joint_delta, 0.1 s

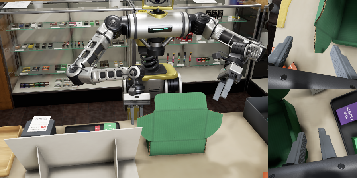R joints 45 41 -58 118 37 -94 69, 453 -167 107, 42 -5 -90, -14 -99 -2, 24. L joints 60 49 -51 106 74 -64 -54, 537 142 254, 50 -51 -70, -81 2 -59, 70. Torso joints 445. Base. Camera 1477 -344 818, -87 14 -47, 15 99 0

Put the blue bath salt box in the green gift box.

R467587545525562520483540 L542469494417574416477500 B500500500
